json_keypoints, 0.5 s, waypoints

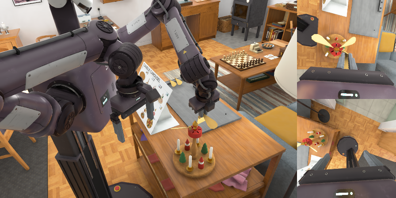R 292 -166 1242, 0 0 -100, -50 -87 0, 110. L 487 114 1081, 1 33 -94, 78 59 21, 11. Base. Camera 462 -595 1651, -23 79 -57, 97 22 -9
{"right": {"points": [292.3, -165.2, 1361.9, 324.5, -109.2, 1241.7, 259.7, -221.9, 1242.1]}, "left": {"points": [485.5, 73.9, 1194.6, 498.7, 122.7, 1084.7, 474.6, 104.5, 1078.1]}, "base": [0.0, 0.0, 0.000]}

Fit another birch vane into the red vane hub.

{"right": {"points": [292.8, -165.4, 1361.7, 325.0, -109.1, 1241.6, 260.2, -221.8, 1241.9]}, "left": {"points": [496.0, 36.3, 1153.9, 505.6, 83.0, 1042.9, 482.9, 66.4, 1037.6]}, "base": [-0.1, 0.1, 0.000]}
